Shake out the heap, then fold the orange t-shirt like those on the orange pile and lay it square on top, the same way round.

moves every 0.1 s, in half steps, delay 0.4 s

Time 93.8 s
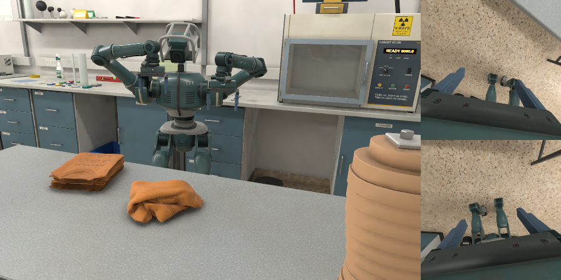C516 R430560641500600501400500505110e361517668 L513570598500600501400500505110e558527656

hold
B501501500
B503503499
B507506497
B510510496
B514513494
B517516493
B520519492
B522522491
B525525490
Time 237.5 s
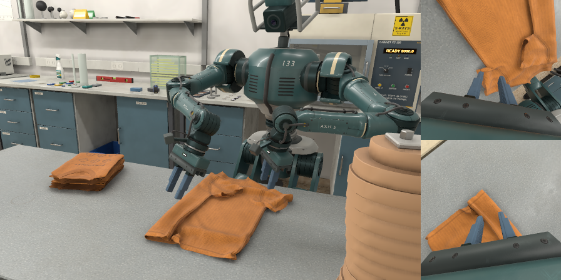C516 R473600451460590482436487576033e470540531 L542600469491597523465475590033e622548455

R537496580504498485500e463502545 L487496429490472507500
R537496575504498485500 L487496431490474507500
R535496570504498485500 L487498436492474506500
R533500560504500485500 L487500445492476506500
R532500549503500488500 L487500451491478504500
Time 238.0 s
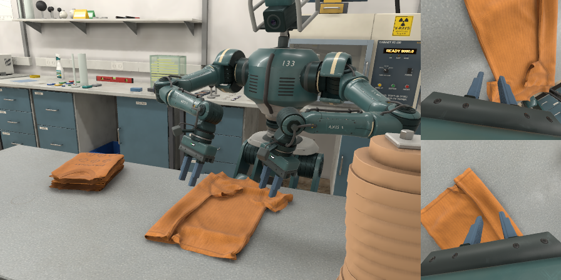C516 R481599470471594483434493575036e458541542 L539599453483598513447479582033e623547454

R537500534505498491500 L485500461492480501500
R545502524508496492500 L484502468492482501500
R561504515509496492500 L481506471492482501500
R578504508510498493500e532508458 L477508473492482501500
R594504500510498493500e545506443 L472508475492482501500
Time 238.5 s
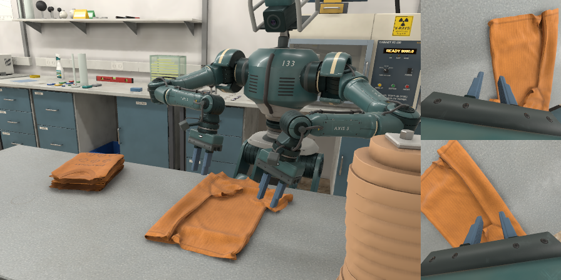C516 R490598487483598486433499574036e451543552 L536598437476597501431482570033e622546454

R604504494508496494503 L471510478491482500500
R612504491508496494500 L470512481491482500500
R613506490508496494500 L469512483492484501500e467498499
R612506486507498495500 L469512485494486501500
R607506486507498495500 L472510486494486501500
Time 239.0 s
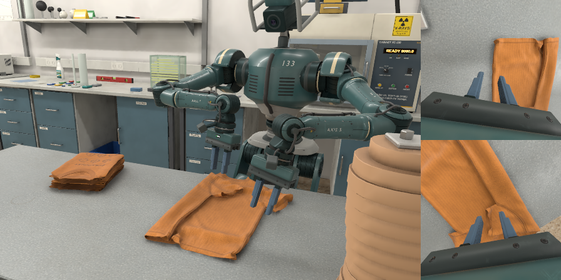C516 R508599490490599493431498572036e458545544 L530600429476597490420486559033e616547454

R597504486505498496500 L476510489494488501500
R584502487505498496500 L478510490494490501500
R568502490503498497500 L482508493496492500500
R551502493503498497500 L487506495498492501500
R527502497 L494504496
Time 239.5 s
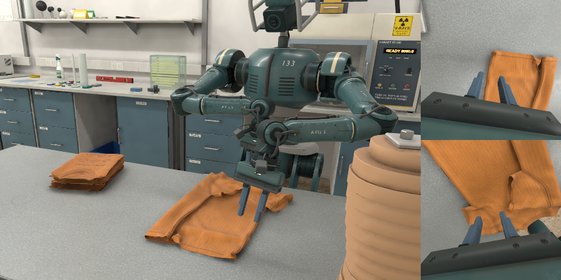C516 R537600487495600500429496570039e478549528 L522603425478596480412490547033e607548454

L497502499
R500500500
hold
R499502498
R502510495e501494497 L499508498500502500500
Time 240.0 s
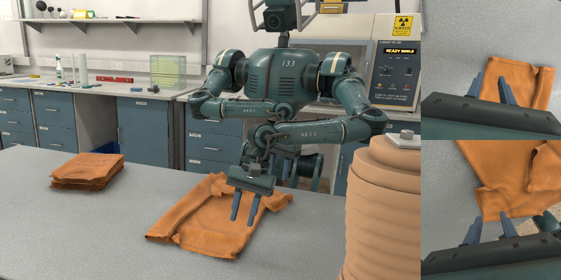C516 R553601485497600503427496569039e491550522 L518605423480595476409491541033e602548455

R503522492500498500500e507500497 L497518497
R506532489501498502500 L496528495499504498500
R507540486503498501500 L495532493499506498500
R509542485503496501500 L494534492502506499500
R507544486501496502500 L495536493502504499500
R506542489 L496534495500504500500
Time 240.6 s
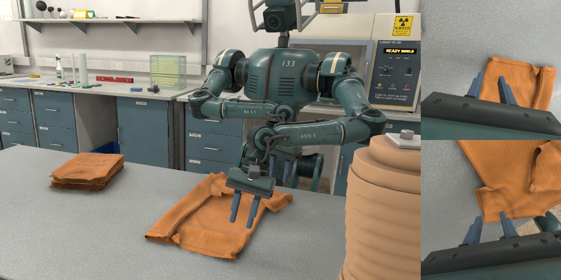C516 R553603484497600503427496568039e492550522 L518607423479595476410491542033e601549455

R505538491 L497530497
R503534497 L497526499
R500530500500500500500 L500524500
R500528500 L500522500
R499526498 L500518500
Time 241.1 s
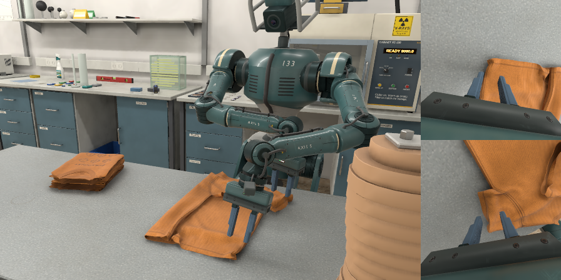C516 R555614480495600504425494566039e497554522 L516615421479595477411492546033e598553457

R500522500 L500516500
R500516500 L500512500
R500508500
R500504500500500500497
hold
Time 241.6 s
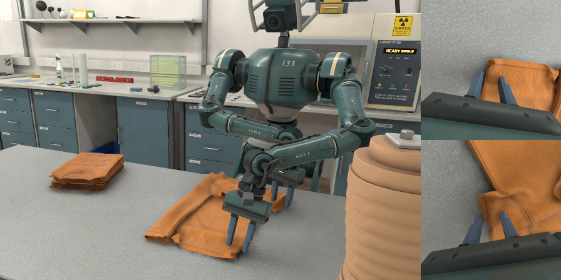C516 R555622480495600504425494566039e499558523 L516621421479595477412492546033e597556458

hold
hold
hold
R498504501501500502494 L500504500502500499495
hold
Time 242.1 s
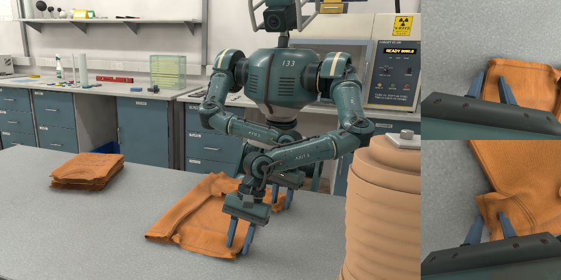C516 R556624480496600504425494566036e499559523 L516623421479595477412492546033e597556458

R498504501
L496502502501500502497
hold
hold
R498504501500500500492 L498502501500500500495
hold
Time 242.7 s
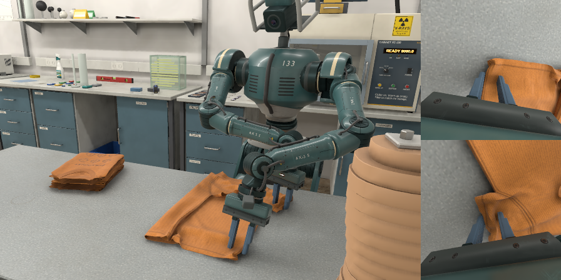C516 R556624480495600504425494566030e500559523 L516623421480595477412492546025e597556458

hold
hold
R500504500500500500493 L502502499501500502493
hold
R500504500500500500497 L502502499500500500500
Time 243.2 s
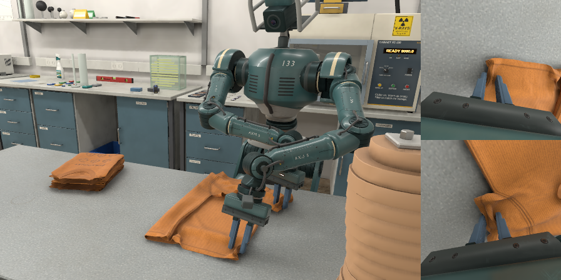C516 R555624480495600504425494566022e499559523 L516623421480595477412492546020e596556458

hold
R500504500500500500496 L499502498500500500495
hold
hold
hold
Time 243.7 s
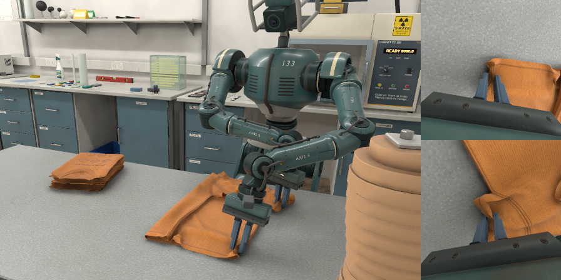C516 R555624480495600504426494566013e499559523 L516623421479595477412491546013e597556458

R500504500500500500495 L500502500499500498495
hold
hold
hold
hold
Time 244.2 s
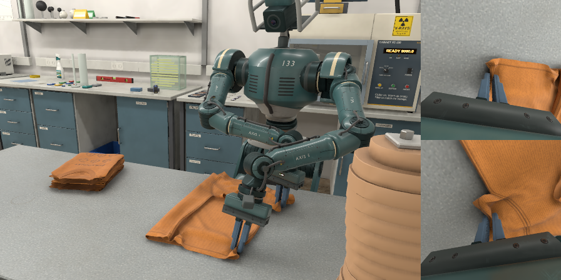C516 R555624480495600504426493566004e500559523 L516623421479595477412492546003e597556458

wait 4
R496494502498496496500 L498496501
R493480503498492495500 L496490500497500499500
R488466503497490493500 L496482500494498496500
R485458506498488490500e460480504 L495478502493498494500
R482458508498486490500e457478506 L491478504494498496500
R480458509496486491500 L491478504492498497500
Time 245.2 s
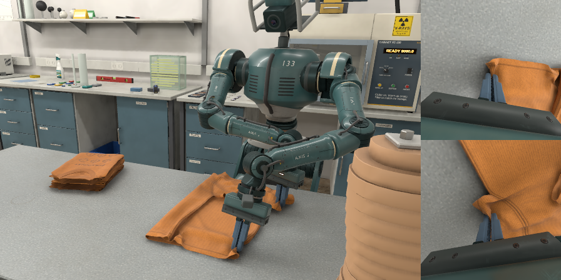C516 R555623480496600503424495565004e499559523 L516622421479595477412492546003e597556458

R478462510496488491500 L491480504492498497500
R473466512496488491500 L487482506494500496500
R467468514496488491500 L484484507494498496500
R462470517497488493500 L482484508494498496500
R458474518499488492500 L482484508494498496500e477486501
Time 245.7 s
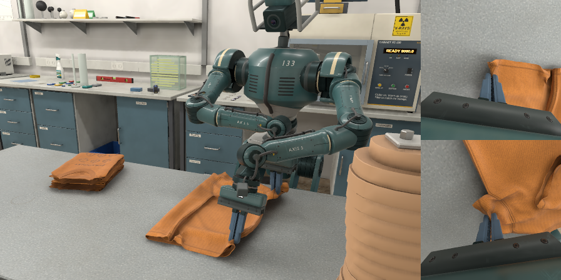C516 R551612482504600500417503556004e489554525 L514617422483594471411498545003e595554458

R458478518499488492500 L482488508494498496500e475486502
R456482519496488491500 L480490509494498496500
R454486520496488491500 L480494509494500496500
R452490521497488493500 L478494510494500496500
R452492521497488493500 L477494508494498496500
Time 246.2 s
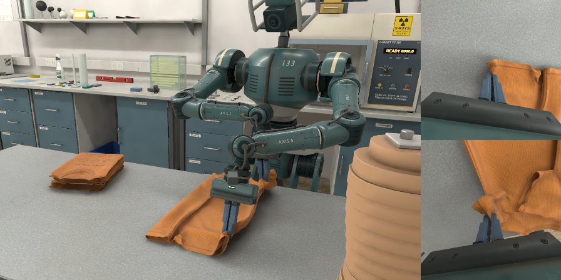C516 R541604486512599498412511547004e476552531 L510613423487593465410503544003e590551458

R452494521498488490500 L476494510494498496500
R452496521498488490500 L478496510494498496500
R453500518497488493500 L480500509494498496500
R456504519497488493500 L480502509494498496500
R456510519497490493500e468498547 L480504509494500496500
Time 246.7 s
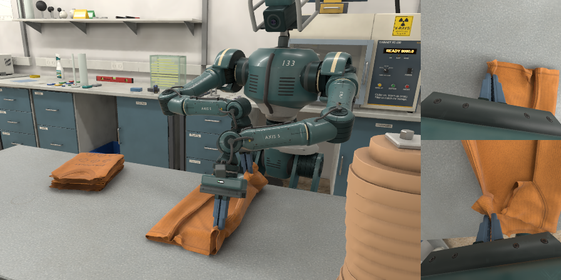C516 R529601492520598496409520537004e463552541 L504611426490591460410509542003e583550460

R456514519496490491500 L482506508494498496500
R461518515496488491500 L482508508494498496500
R467520514496486491500 L484510507494498496500
R471526513496486491500 L487514506491498495500
R474532511496486491500 L489518505491498495500
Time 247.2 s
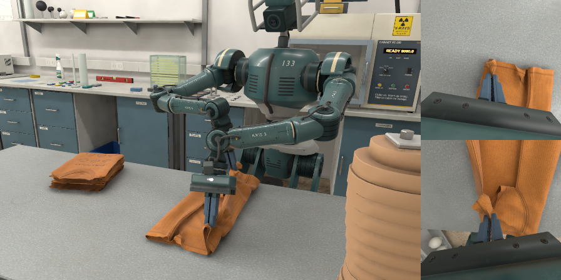C516 R517602497527596496408527527004e453552554 L499611428494589455410514541003e576550464

R475540509495486489500 L489522505491498495500
R479544507495486489500 L491522504493498494500
R484540507496486491500 L493520503494498496500
R489530505497490493500 L495514502495500498500
R495516502498494496500 L496508502
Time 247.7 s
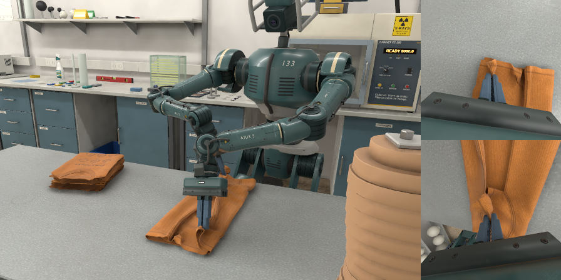C516 R509609501536593496408536514004e449554565 L495614430498586449410520537003e569551469

R498506501
L500500500
hold
hold
hold
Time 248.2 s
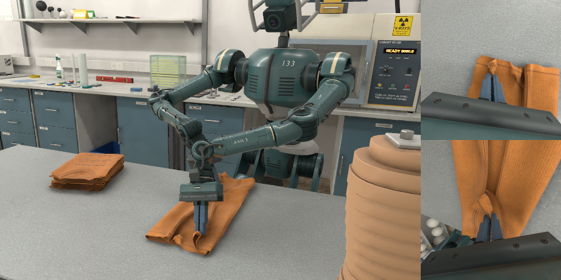C516 R506617502542590497410543505004e449558570 L493618430501584446410524536003e564553473

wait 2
R505502498 L502504499498498495500
R511504495 L502506499493498490500
R514504496 L501508502493500488500
R510504498500500500510 L500506500496500491510
R504502498500500500506 L496502502498500495507
R499500498500500500509 L495498504499500498512
R493496499 L492496506
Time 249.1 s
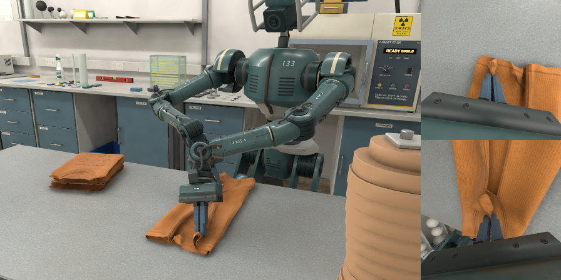C516 R507617501542591498410542505004e449559569 L493619430504583444411528535003e562553475

R491496500500500500514 L492494506500500500516
R487494501 L492494506
R487492501 L494490507
R486484504501500502500 L499482507503500503500
R484474507501500506500 L502472510505500507500
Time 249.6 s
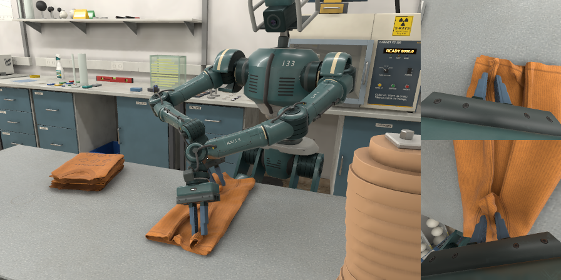C516 R508617501542591498410542505019e450559568 L493619431508581442412533534018e559553478

R478460510500502511500 L506458515511500510500e533478455
R474450509501502513503 L507448521515502513504
R474446511502502514500 L509442520515502515500
R476446510501500517500e487462499 L507444521517500514505
R478454510500500515500e488464499 L507452516515500513500
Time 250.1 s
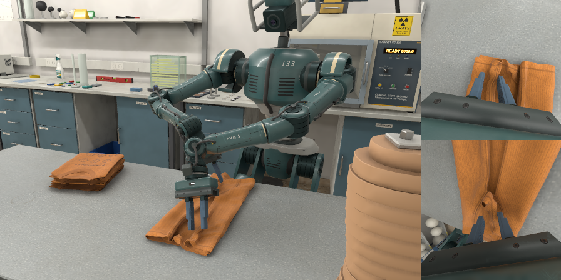C516 R504614502541591498409541506029e448557569 L491615433506582444411530535028e560552476

R484466507502500510500 L504464514511500510500
R491482504 L503482507
R496492500501500502500 L499492503503500501500
hold
hold
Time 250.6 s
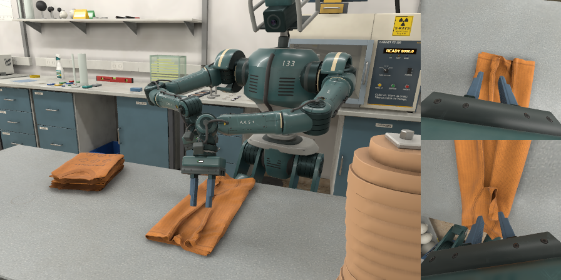C516 R497600504528596497404528507032e444548570 L493601438494589455409514539034e571546465

hold
B499496503
B498490508
B496482514
B494476520
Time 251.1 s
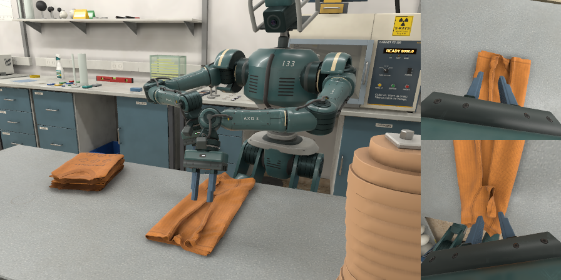C516 R496598505526597498404526507032e444546570 L494599439493590458409511539034e573546464

B493471524
B493467526
B493465528
B493465528
B493468527
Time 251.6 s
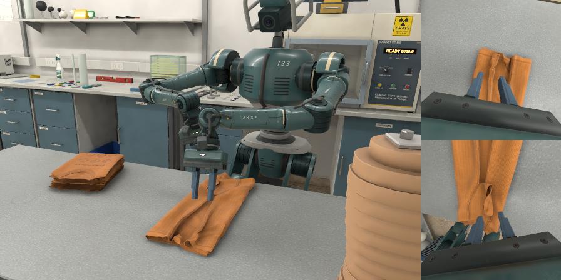C516 R494598507526597500404526503032e440546570 L494599442495590457407511535034e572546469

B493471524
B494476520
B496482514
B498489509
hold
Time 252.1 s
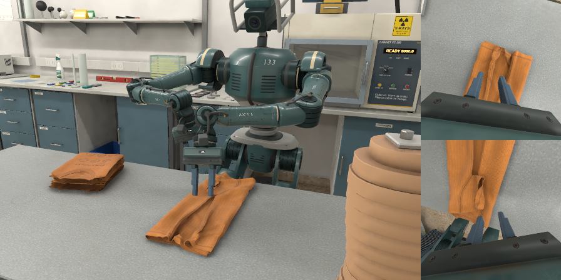C516 R487598513526597502404526493032e427546570 L494599447499590457404511525034e569546482

hold
hold
hold
L500500500
hold
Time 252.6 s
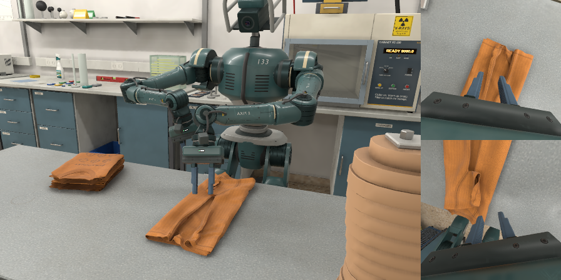C516 R485598514526597503404526490032e421546569 L494599449501590457403511522034e567546488

hold
R499500503498496501500 L511498506502506499500
R499502507496494502500 L523498512502514499500
R500502509495492502500 L535498515504518498500
R500502511493490503500 L542496517504522500500
R499504512491488504500 L547496519504524500500
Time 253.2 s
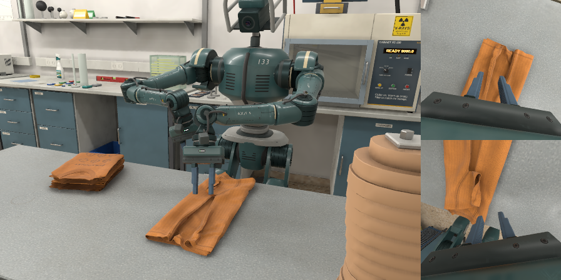C516 R485598514526597503404526489032e422546569 L494599449500590457403511522034e567546488

R497504514492486506503 L553496521506526499500
R498502516492486506500 L553496522505530498500
R497502514491484504500 L557494525505532498500
R498504516491484504500 L558494529507532497500
R498504516489484505500 L558494529508532499503
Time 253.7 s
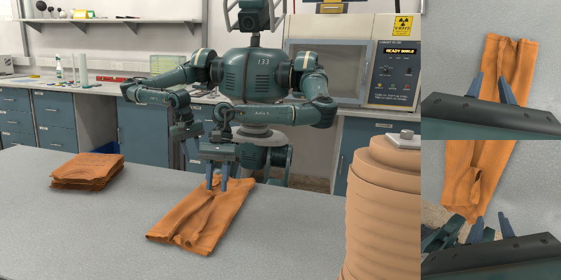C516 R485599517523597499405522479033e421546571 L505598454493592461409510540034e581546485

R498504516489484505500 L555496531508534499500e570488505
R500504515489482505500 L552496534507534497500e569486507
R500504515490482507500 L546496536505534498500e559488509
R500504515490484507500 L543498538506534499500
R502504514489484505500 L535500539508532499500
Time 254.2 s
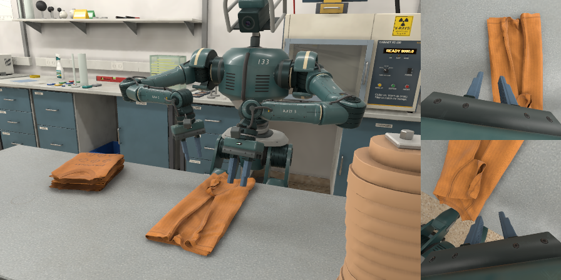C516 R484599521519598493408516464035e419546575 L520596461484594470425508565037e601546484

R504506514489484505500 L527500541507530497500
R505506511493482503500 L519500544504530498500
R507506510495482502500 L516504546500532500500
R511506510494480501500 L515508548498534501500
R514506511494478501500 L514510553497534499500
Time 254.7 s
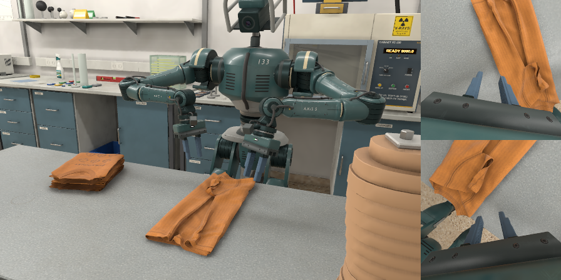C516 R484600525516598486414507449035e417546579 L531596471478596482448504585037e617543487

R516506512495476502500 L513512555497536499500
R518508512495476502503 L514514557497538499500
R519508509492478501500 L517516558497536499500
R521508508492478501500 L515516559498536501500
R521508508495476502500 L514516557498536501500
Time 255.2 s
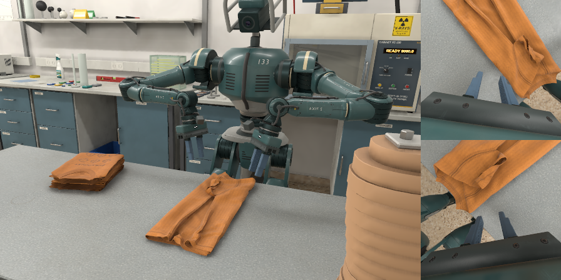C516 R487602528517597484425502434035e417546581 L535597484474596488476505597037e624544489

R519508509495478502500 L514518553497534499503e511500506
R518506507494480501500 L511518550499532498500
R518506507496482500500 L510516548500528500500
R518506505496482502500 L510514544500526500500
R515506504496484502500 L510512537498522501500
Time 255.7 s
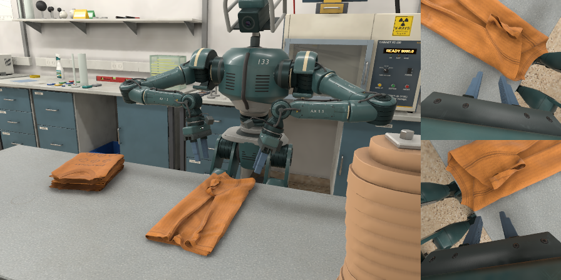C516 R492604530519597482441496420038e418548580 L539601499471596496509507599037e629545492

R511504504496488502500 L508510529498518501500
R508502503498492501500 L505508522500514500500
L503504512
R501502502500498500500
hold
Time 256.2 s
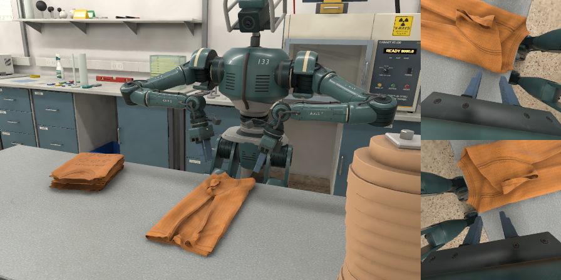C516 R497606532521596481455492411038e419550578 L542605511471596502534509594040e631546493

R500500500
hold
hold
hold
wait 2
R508508503502502504500 L496508506498500496503
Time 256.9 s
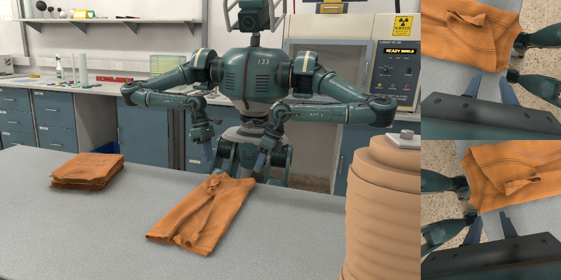C516 R497606532521596481457492410038e419550577 L542606512471596503537508593040e631547494

R518520505503502507500 L492518512496500495505
R526530508505502511500e525518457 L488526518497500493500
R526534510505502511500 L487530521497500493500
R523534507505500511500 L488530518497500493500
R518534505503500507500 L491530515
R512530501502500504500 L493530509499500498500
R505528502 L495530504
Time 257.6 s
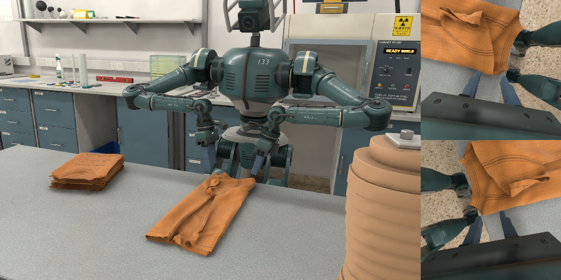C516 R502611534514598483456491411038e424554570 L540611516475597501537509592045e624551492

R502526499 L496530502
R502524499500500500500 L498530501
R502520499 L500524500
R502516499 L498518501
hold
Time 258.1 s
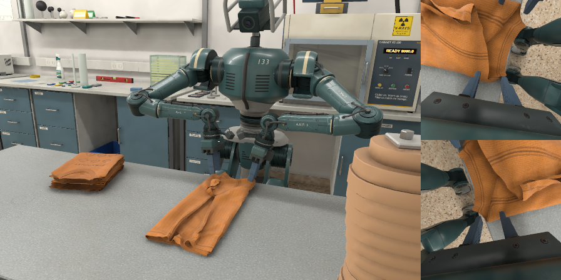C516 R504619535511598485457491410038e428558567 L538618518477597500537509592045e621555492

hold
R500500500
hold
hold
L500504500
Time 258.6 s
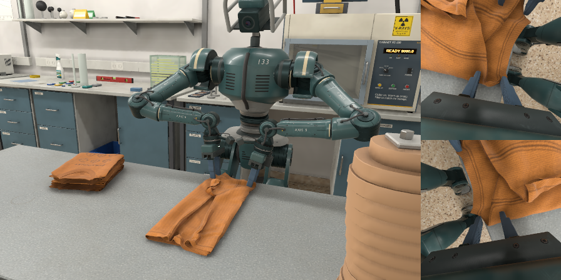C516 R505623535511598485457491410038e429560567 L538622518477597500537509592045e620558493

R500502500500500500495 L500506500500500500494
L499506498
R499502498
hold
hold
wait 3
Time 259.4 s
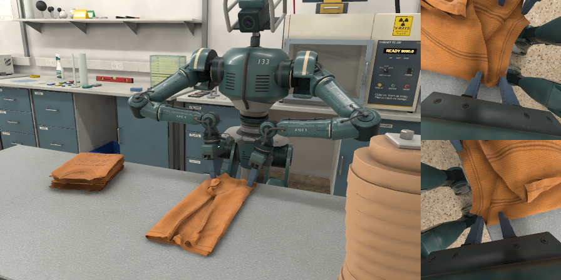C516 R505623534511598485457491410033e429560567 L538623518478597500538508592039e620558493

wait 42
R500502500500500500493 L498504495498498501492
R499502498
R499502498500500500490 L498504495498500501490
R498502496 L498504496500500500492
R498502496500500500493 L498504496500500500490
R498502495 L498504496
R498502496502500499495 L500504496500500500491
R498502496 L500504496
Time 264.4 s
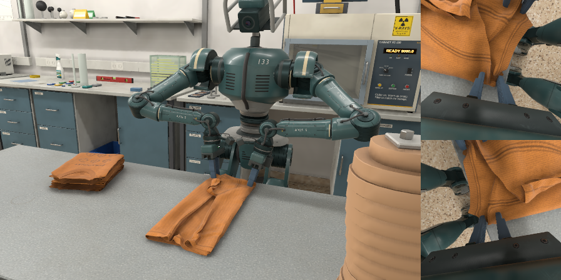C516 R505623534511598485457491410020e429560567 L538623517477597499537509592027e620558493

R498504496500500500497 L500506496
hold
R499504498500500500503
R499504498500500500495 L500506500501500497495
L502506499501500497495
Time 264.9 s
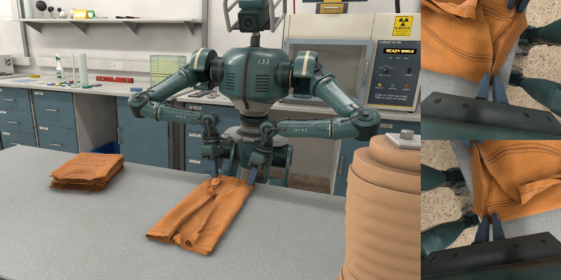C516 R504623533511598485457491410008e429560567 L537622516477597499537510592010e620558493

L502506499
hold
hold
hold
hold
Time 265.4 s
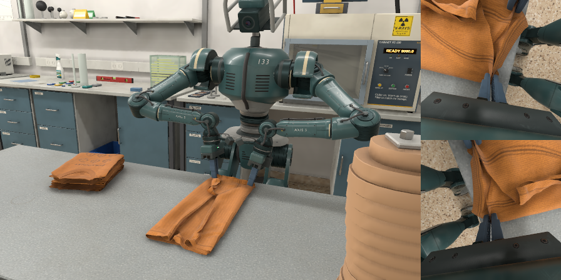C516 R504623533511598484456491410004e429560567 L537622516477597499537509592005e620558492

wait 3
R497494499 L501498497501500502500e501492497
R497486499497500499500 L501488497
R499474498496498495500 L502478499499500503500
R500468500493498494500 L502470499498500505500
R498464501493498494500 L501466497499500507500
R497462499493500494500 L501464497499500507500
R497464499493500494500 L501464497498500505500
R499468498493500494500 L501466497498502505500
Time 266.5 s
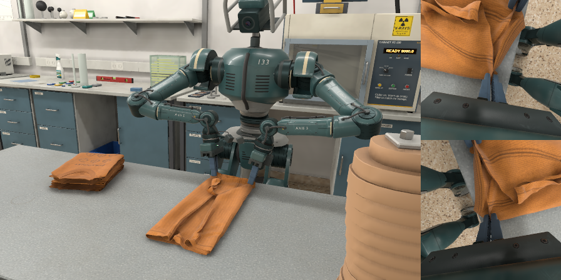C516 R504620532513598483457490410004e427559568 L537620516476597499537510592005e621556492

R500474500496498495500 L502474499
R500480500497498497500 L502482499499500503500
R500488500 L500490500
R500496500
hold
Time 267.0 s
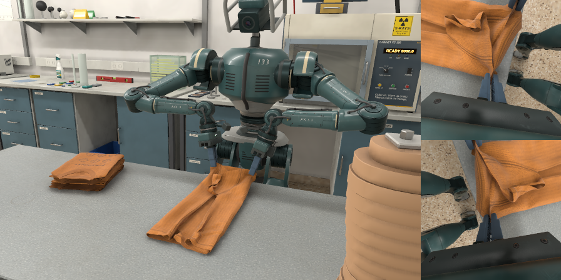C516 R504611532518596477456487411004e424555571 L538611515471596498537514592005e624551492

hold
hold
hold
hold
R500502500
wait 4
